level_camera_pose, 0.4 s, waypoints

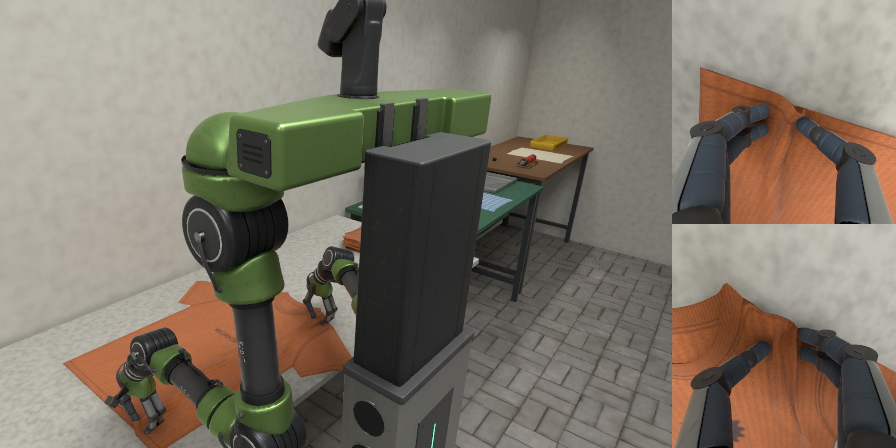R -25 853 1361, 2 100 -1, 81 -2 -59, 31, tips 0 -24 144, 12 25 146, -12 24 146. L -420 853 892, 2 100 -1, -90 2 44, 29, tips 0 22 144, 12 -24 146, -12 -24 146. Base. Camera 1670, 1 36 93, 100 -3 0
R494713590502600499581498441031t500500500i500500500m500500500 L395713473502600499410502544029t500500500i500500500m500500500 B500500500

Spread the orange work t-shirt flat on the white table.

R494714590502600499581498441049t500491501i500507500m500507501 L395714473502600499410502544049t500512502i500492501m500492501
